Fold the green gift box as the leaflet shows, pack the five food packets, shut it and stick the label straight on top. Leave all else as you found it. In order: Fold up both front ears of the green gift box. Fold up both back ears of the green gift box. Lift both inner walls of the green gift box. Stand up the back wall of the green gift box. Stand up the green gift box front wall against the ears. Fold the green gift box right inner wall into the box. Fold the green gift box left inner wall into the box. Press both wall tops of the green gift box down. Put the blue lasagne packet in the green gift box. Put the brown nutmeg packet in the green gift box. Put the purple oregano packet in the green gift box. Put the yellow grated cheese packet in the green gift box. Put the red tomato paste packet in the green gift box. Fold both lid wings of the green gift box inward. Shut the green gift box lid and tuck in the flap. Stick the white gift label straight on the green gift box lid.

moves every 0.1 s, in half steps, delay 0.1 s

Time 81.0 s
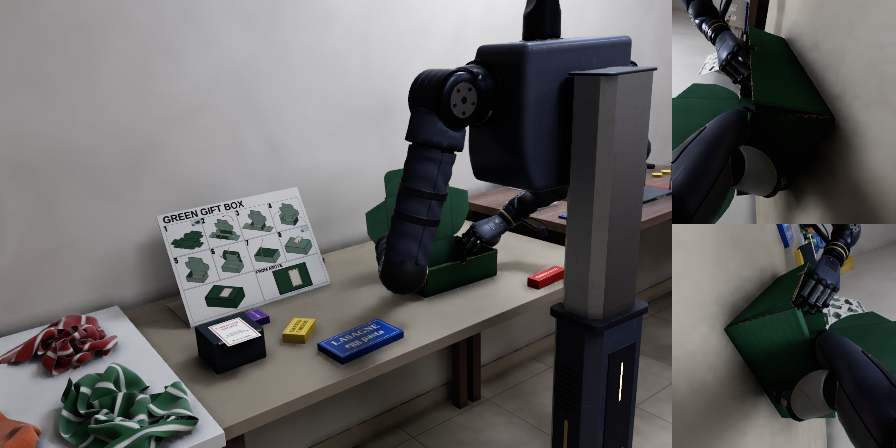C516 R594655673456586527424481437004t514540622i520559624m504559624r487560620l473562609e687575643 L542656639478578558414512451006t513463623i521443624m504441624r488439621l473437609e529604524

R496496509469490510500t506530485
R499498511474492511500
R500498510476490510500t507532484i500488496m500497499r500499500
R503500512474490511500
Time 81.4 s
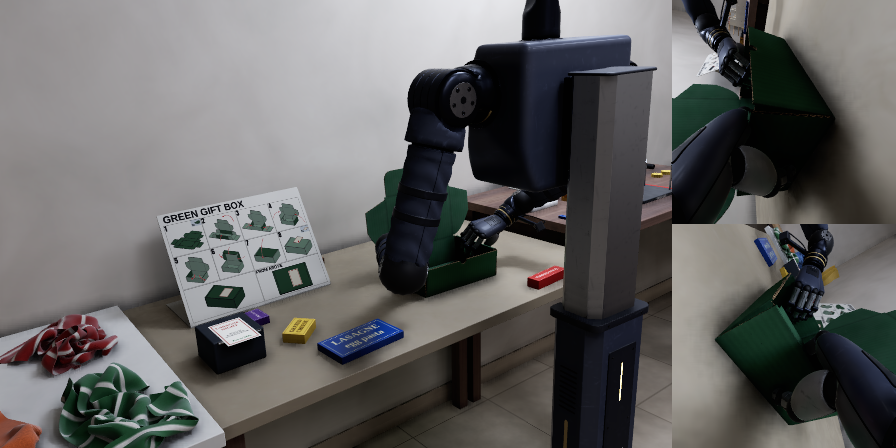C516 R593655673453588507428467439006t513536623i520557623m504557623r487559620l473561609e681578645 L542656639478578558414512451006t513463623i521443624m504441624r488439621l473437609e530604524

R503502512466488514500
R505502511462488513500
R503504514465492507500t510536483m500499499r500498500
R503504512475494498500l499499500
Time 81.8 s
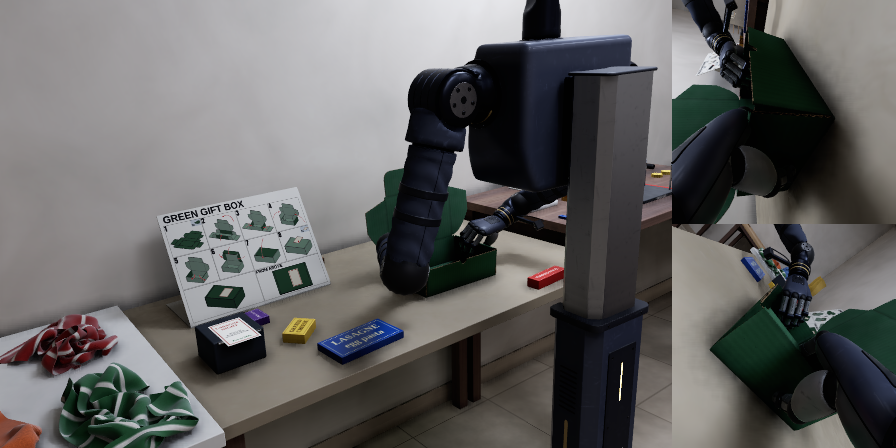C516 R593654673450586493431455443010t511534624i521560624m504556624r487558620l473562609e675580646 L542656639477578558414512450006t513463624i521443624m504441624r488439621l473437609e530605525

R500504510491498488500e488488517
R498504507503500481500t513537482l498498500
R497502505511502479500t513536481i499488496r501497499
R494502501514504482500
